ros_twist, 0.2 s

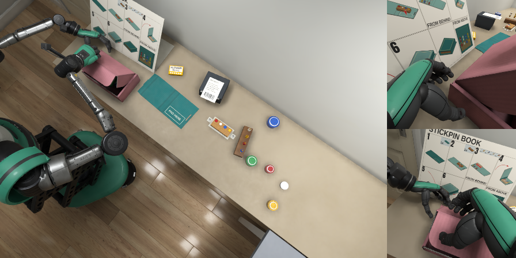R 523 53 192, 0 43 -91, 100 1 0, 52, tips 16 14 124, 21 81 125, 4 81 125, -12 81 122, -28 83 109. L 611 104 58, -33 -58 -74, -86 50 -1, 70, tips 15 -4 125, 21 -89 126, 4 -89 126, -12 -90 122, -27 -89 109. Base. Camera 365 -671 1162, 18 13 -97, 60 -80 0

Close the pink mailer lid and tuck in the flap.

right_twist: {linear: {x: -0.040, y: -0.001, z: -0.015}, angular: {x: 0.01, y: -0.78, z: -0.01}}
right_gripper: {position: 0.052}
right_thumb: {thumb_x: -0.002, thumb_y: 0.001, thumb_z: 0.005}
right_index: {index_x: 0.000, index_y: 0.000, index_z: 0.000}
right_middle: {middle_x: 0.000, middle_y: 0.000, middle_z: 0.000}
right_ring: {ring_x: 0.000, ring_y: 0.000, ring_z: 0.000}
right_little: {little_x: 0.000, little_y: 0.000, little_z: 0.000}
left_twist: {linear: {x: -0.014, y: -0.020, z: -0.012}, angular: {x: 0.00, y: 0.00, z: 0.00}}
left_gripper: {position: 0.070}
left_thumb: {thumb_x: 0.000, thumb_y: 0.000, thumb_z: 0.000}
left_index: {index_x: 0.000, index_y: 0.000, index_z: 0.000}
left_middle: {middle_x: 0.000, middle_y: 0.000, middle_z: 0.000}
left_ring: {ring_x: 0.000, ring_y: 0.000, ring_z: 0.000}
left_little: {little_x: 0.000, little_y: 0.000, little_z: 0.000}
cmd_vel: {linear: {x: 0.000, y: 0.000}, angular: {z: 0.00}}
